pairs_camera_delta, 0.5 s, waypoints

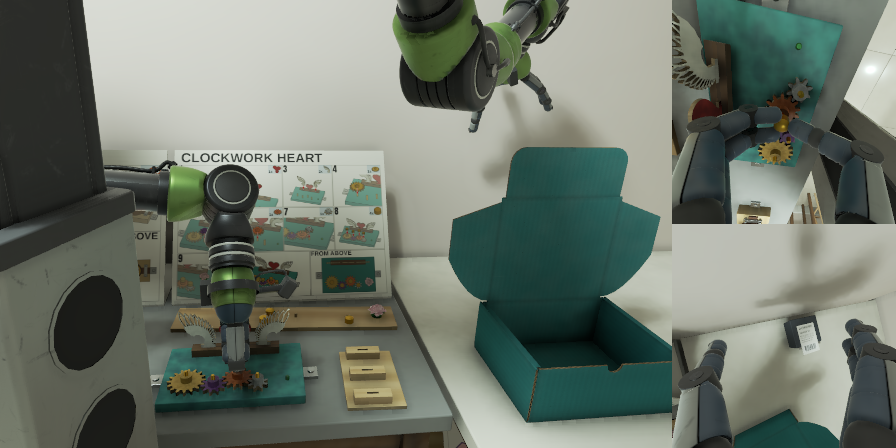R 352 -224 1011, 32 61 73, 94 -30 -16, 126, tips 0 -75 146, 12 74 147, -12 74 147. L -139 198 695, -3 94 34, 21 33 -92, 6, tips 0 13 129, 12 -11 130, -12 -11 131. Base. Camera 463, 3 -94 -33

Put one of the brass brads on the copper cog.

R: position x=+0 y=+0 z=+0 | L: position x=+1 y=+9 z=+4 grip=-6 thumb thumb_x=+0 thumb_y=-2 thumb_z=-1 index index_x=+0 index_y=+1 index_z=-1 middle middle_x=+0 middle_y=+3 middle_z=-1 | base forward=+0 left=+0 turn_left=+0.0
